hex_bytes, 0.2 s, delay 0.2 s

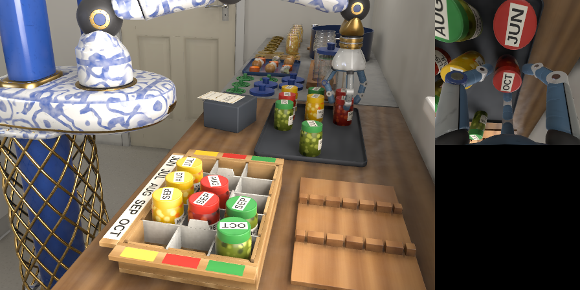R 356 356 1157, 1 100 0, 79 -1 -61, 58, tips 0 -37 147, 32 19 146, -32 19 147. Base. Camera 427, 0 39 92, 100 0 0

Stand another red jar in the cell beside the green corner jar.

800800800800800800AAA80081A8007E67F380081A7F3800800800800
